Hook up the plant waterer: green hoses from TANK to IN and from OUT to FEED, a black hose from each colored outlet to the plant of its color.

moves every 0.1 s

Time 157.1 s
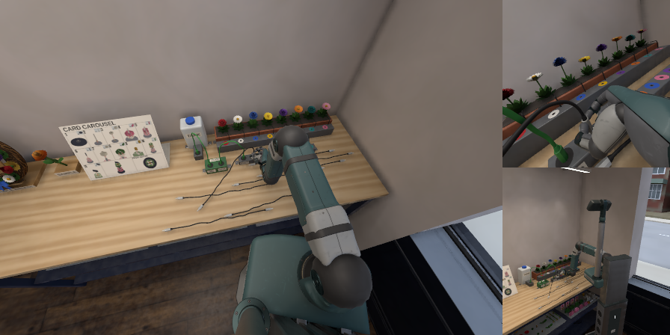C557 R502708408428545553559500580002t518534606i518557608m506545562e528602336 E510557

R500507499
R500508499
Rt501508497i502491494
Rt500510496i502489493
Rt501512495i503487492
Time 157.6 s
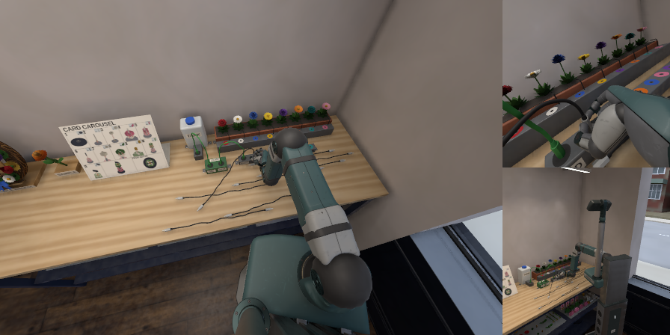C557 R502710408428545553559499581002t519534606i518557607m506545562e528604337 E510557

Rt501513494i503486491
Rt501515493i503485490
R500503499t501516492i504483488
R500503499t501517491i503482487
R500505499i503482487
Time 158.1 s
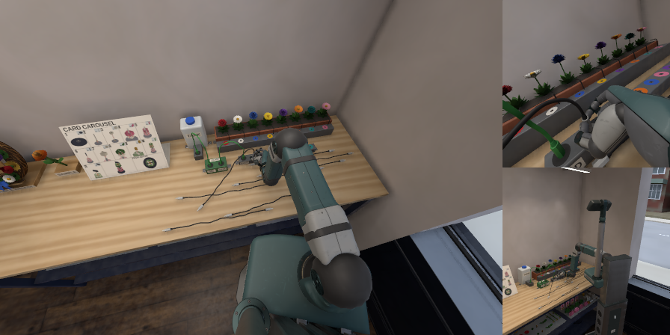C557 R502711409428545553559499580001t518535605i519557607m506545562e528604337 E510557

R499508498
R499510498t501516492
R500512498
R500514497
R500513497t501517491i503483489
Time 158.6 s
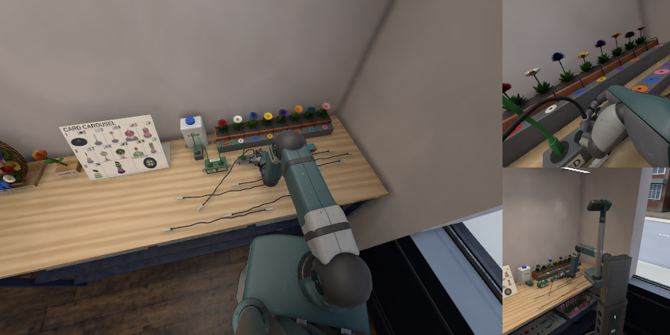C557 R502712409428545553559499581001t519535605i519557607m506545562e528607337 E510557

hold
hold
hold
hold
R500506497
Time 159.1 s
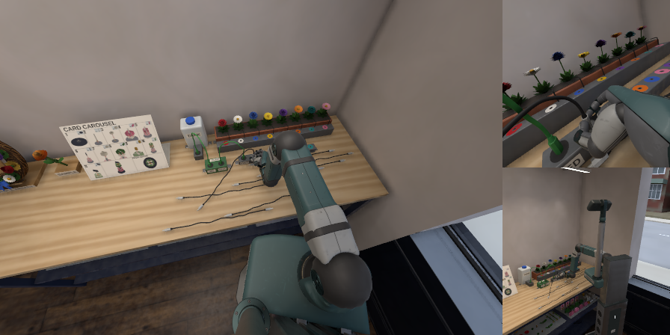C557 R502713409428545553559498581001t520535604i519558607m506545562e528607338 E510557

R500503497t500513494i503486492
R500501498t500504498i501495497
R500499498t500499500i500501500
R500499499t500497500i500503499
Rt500495500i500504499
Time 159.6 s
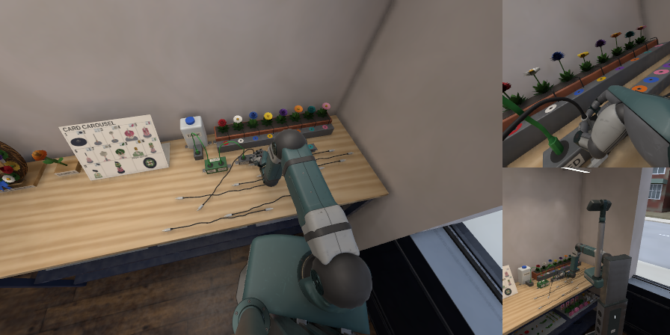C557 R502712408428545553559499581004t520534605i518560608m506545562e528605337 E510557

R500499500t499494501i499506499m500499505
R500499499t498497501m500498507
R502497498i499502501m500498507
R506493496i500500501m500500506
R510489492500501500500m500500505
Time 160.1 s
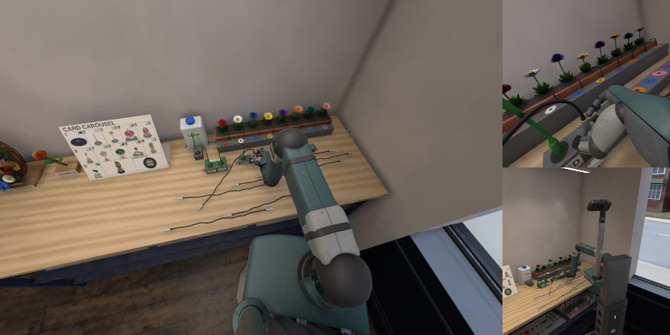C557 R503711407429546553560499580010t518529606i517565608m506543571e529604337 E510557

R515486488500502499500
R524484478499502497500
R530483468498502494500
R525480460497499489500
R514475457496495486500
